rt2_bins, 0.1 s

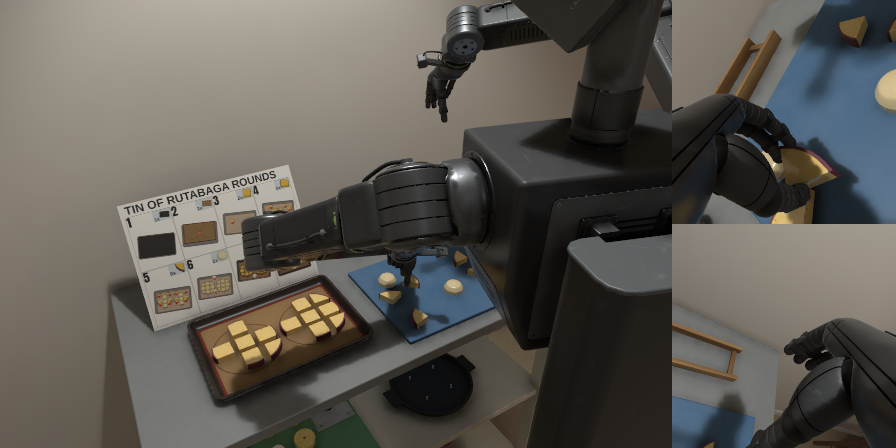R 568 21 430, 0 0 -100, 100 0 0, 81, tips 13 -10 103, 18 89 104, 3 90 105, -11 90 102, -24 88 86. L 466 109 71, 1 0 -100, -98 19 -1, 29, tips 12 -19 104, 21 -63 105, 5 -58 104, -8 -34 48, -18 -35 43. Base. Camera -439 359 781, 85 -9 -51, -14 -99 -6

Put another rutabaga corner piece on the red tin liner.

0 128 128 128 128 128 128 0 128 128 128 128 128 128 128 128 128 128 128 128 128 128 128 126 146 129 128 128 138 211 128 128 128 128 128 128 128 128 128 128 128 128 128 128 128 128 128 128
